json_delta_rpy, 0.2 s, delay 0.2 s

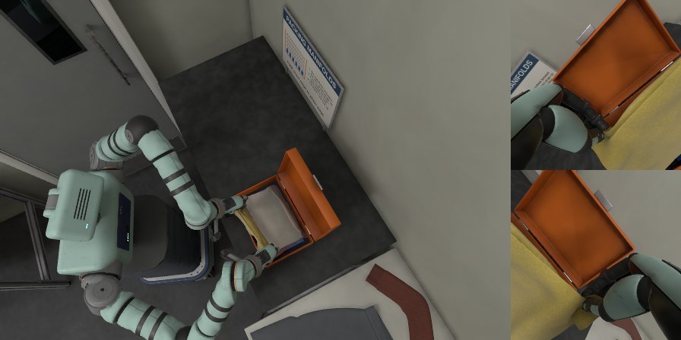R 606 -162 265, 9 4 -100, 88 46 10, 0, tips 12 37 104, 19 47 106, 4 45 106. L 523 -2 266, 9 5 -99, -88 -47 -10, 0, tips 8 -40 101, 17 -44 104, 3 -53 104. Base. Camera 627 -246 1319, -3 33 -94, 99 -10 -7

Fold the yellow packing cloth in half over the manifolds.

{"right": {"position": {"x": 2.3, "y": 3.5, "z": -10.2}, "rotation": {"roll": -0.4, "pitch": 0.3, "yaw": 0.4}}, "left": {"position": {"x": 1.8, "y": 2.5, "z": -9.8}, "rotation": {"roll": -0.3, "pitch": 0.0, "yaw": 0.4}}}
